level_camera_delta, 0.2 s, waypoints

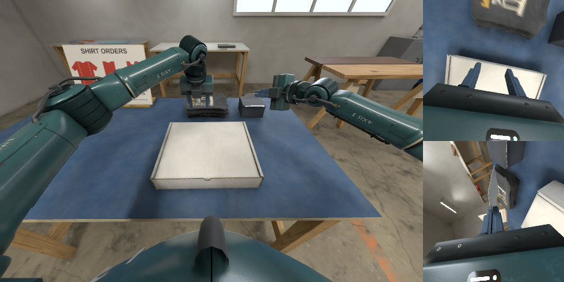R 185 231 534, -53 35 77, 0 91 -41, 0. L -49 273 522, 0 94 33, 100 -1 1, 54. Base. Head 0 42. Camera 423, 0 67 74, 100 0 0

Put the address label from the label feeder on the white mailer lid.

R480500474496499500501 L494492493493500500497 B500500500
